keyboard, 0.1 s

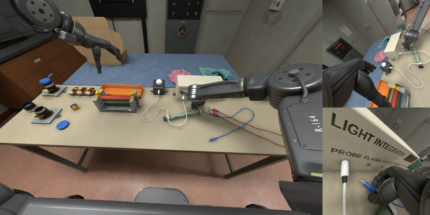R 214 509 463, -2 100 4, 73 -1 68, 23, tips 13 21 104, 20 57 105, 5 57 105, -8 34 56, -18 33 50. L -197 205 402, 8 100 4, -65 8 -76, 81, tips 13 10 103, 18 -89 104, 3 -90 105, -11 -90 102, -24 -88 86. Base. Camera 521, 0 75 66, 100 0 0

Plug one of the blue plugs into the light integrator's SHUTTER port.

R> x7 thumb 0 3 -1 index 0 -2 0 middle 0 -2 0
